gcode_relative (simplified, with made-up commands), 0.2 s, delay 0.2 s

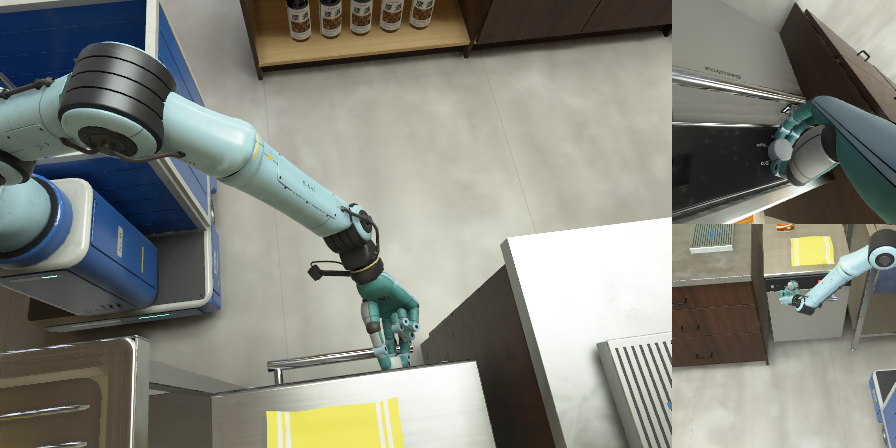R 626 720 648, 100 0 0, 0 56 -83, 30, tips 16 32 148, 30 79 149, 8 79 149, -12 51 67, -26 49 61. Camera 707 613 1554, -38 4 -93, 13 99 -1

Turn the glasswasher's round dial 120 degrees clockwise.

G91 G1 X0.2 Y-0.3 Z0.3 A17.1 B-0.1 C-0.2 S14.9
